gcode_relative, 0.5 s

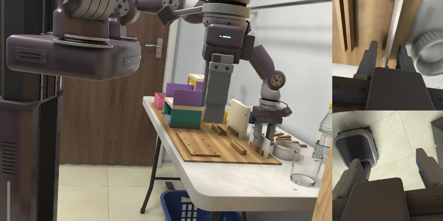R 343 -408 1021, 0 0 -100, 0 -100 0, 94. L 593 201 793, 1 0 -100, 97 26 1, 36. Base. Camera 299 -908 1124, -5 97 -23, 99 8 11

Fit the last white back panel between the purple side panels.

T2 G91 G1 X-0.1 Y-0.3 Z0.9 A0.0 B0.0 C0.0 S0.0
